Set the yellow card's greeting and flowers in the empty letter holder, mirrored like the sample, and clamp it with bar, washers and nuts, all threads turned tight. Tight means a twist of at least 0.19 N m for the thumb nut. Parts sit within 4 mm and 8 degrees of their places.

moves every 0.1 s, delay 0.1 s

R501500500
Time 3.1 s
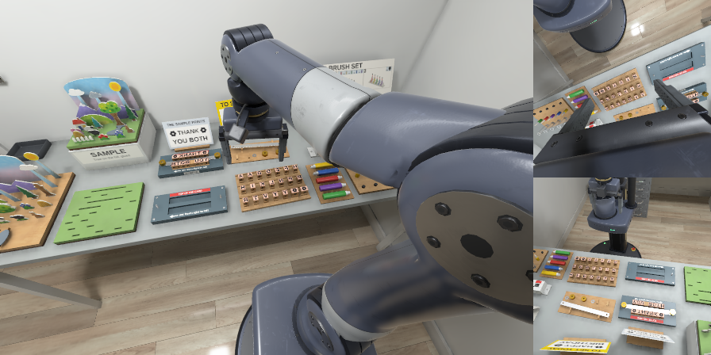C551 R496591343500600500400500494110e537521270

B504502506
B514508521
B525514536
B529516541
B524513534
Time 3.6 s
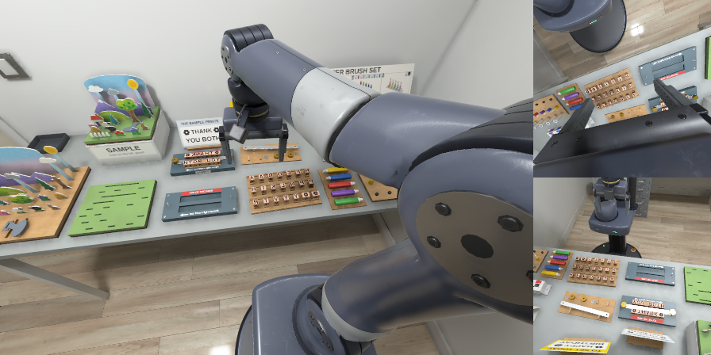C551 R496591343500600500400500494110e538521268

R501499499 B512506518
hold
hold
hold
hold
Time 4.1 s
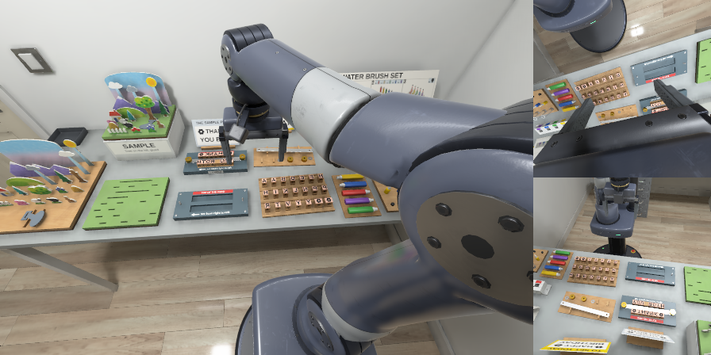C551 R496591343500600500400500494110e537521270

hold
hold
R511504503500508500460
R522510506500518500460
R531520509500525500460
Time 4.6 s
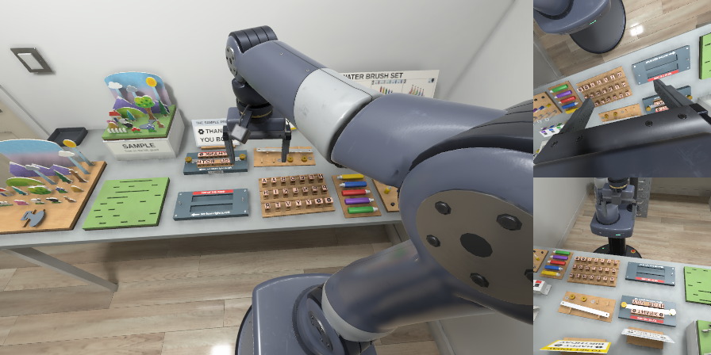C551 R499592344500600500400500502105e537521269

R536529511500528500460
R537534511500529500460
R536535511501529500460
R536537511501529500460
R535537510500528500465
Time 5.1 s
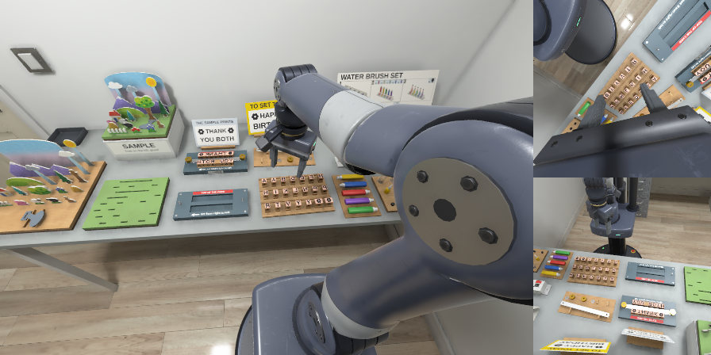C551 R518610350500600500415500553060e537521272

R534538510500528499500
R534538511500528499500
R533538510500527500500
R532539510501526500500
R532540510501525499500
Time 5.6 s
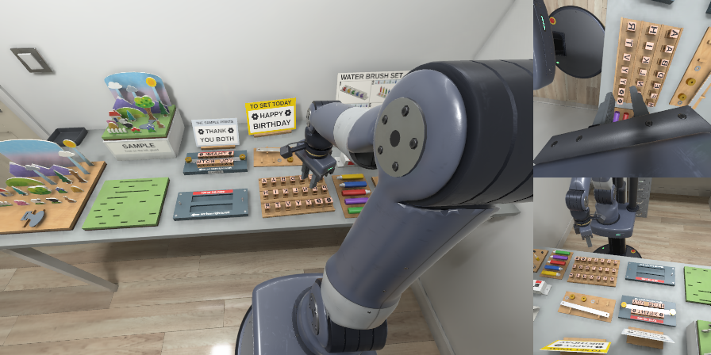C551 R536631355499600499454500589029e537523284

R531540509500524499500
R525539507500520500500
R518536505501515500500
R510527503501508499500
R504516501500503499500
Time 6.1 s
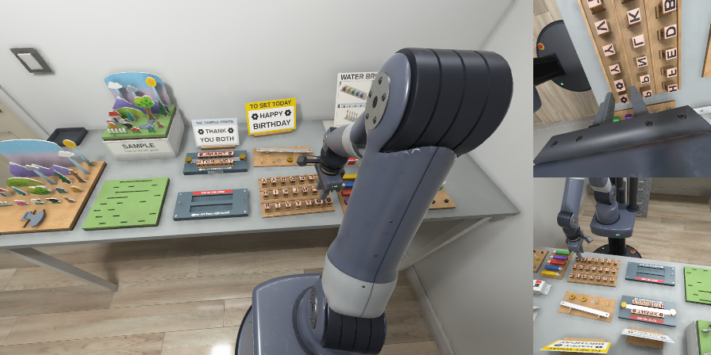C551 R550652359499600500489500599029e542528302

R500507500
hold
hold
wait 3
R501499499
hold
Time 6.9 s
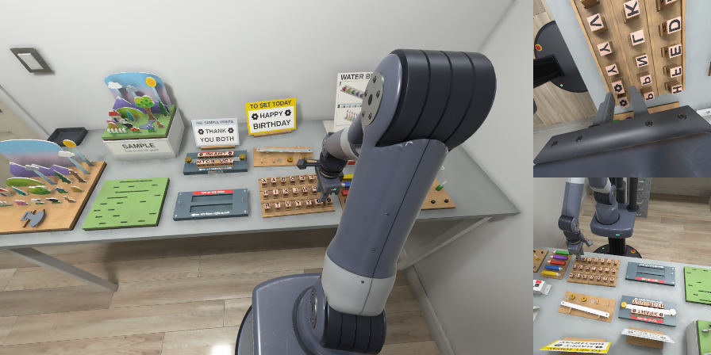C551 R550655359500600500490500600029e543530306

hold
hold
R499507496
R498514493500501500500
R499516494
R500515497
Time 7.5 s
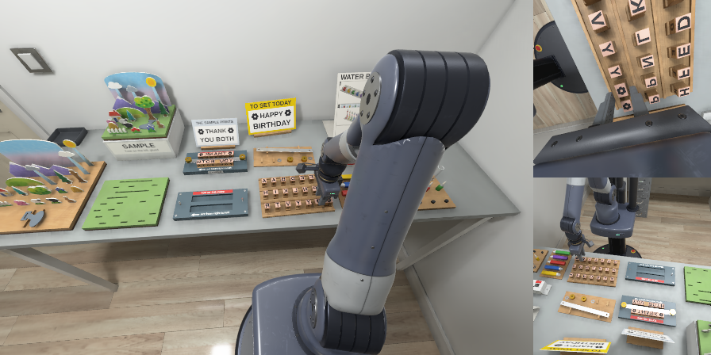C551 R549659358500600500491500600029e543531308

R500511498
R500506499
hold
R500501500
R500500500500500501470
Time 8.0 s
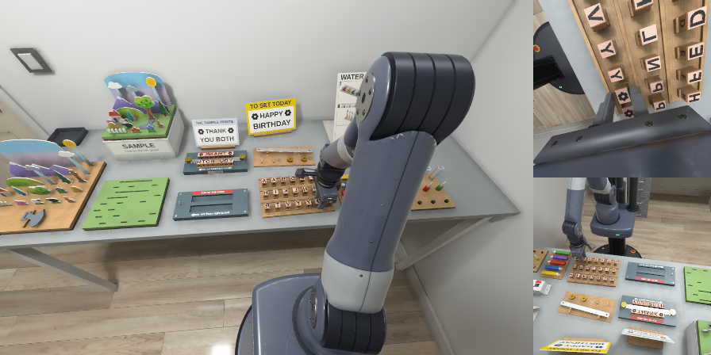C551 R549663357500600500491500600029e543533311

hold
hold
hold
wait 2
R500487499
R499475499
